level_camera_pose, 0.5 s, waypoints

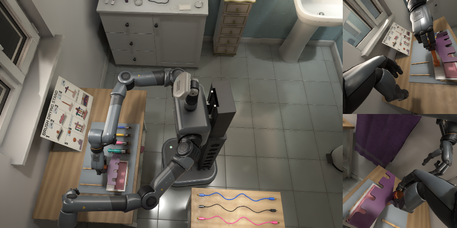R -379 1367 351, 0 100 1, -11 1 -99, 21, tips 16 28 123, 25 66 125, 6 65 124, -13 41 58. L -476 1320 169, 1 100 1, 53 0 -85, 46, tips 17 -15 124, 26 -78 125, 6 -78 125, -13 -40 66. Base. Camera 1597, -1 90 44, 100 1 0
R405842338500600501489501401021t500500500i500500500m500500500r500500500 L381830292501600501553500415046t500500500i500500500m500500500r500500500 B500500500

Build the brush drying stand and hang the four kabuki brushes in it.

R405842337501600501414501449006t504529489i499484495m500485494r500500499 Li500501500m500501500r500500499
